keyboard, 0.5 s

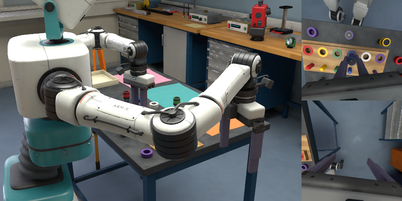R 232 513 829, 0 100 0, 35 0 -94, 128. L -54 584 1269, 0 100 0, -73 0 68, 31. Base. Camera 628, -1 39 92, 100 2 0

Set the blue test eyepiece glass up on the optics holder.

L> f10 x6
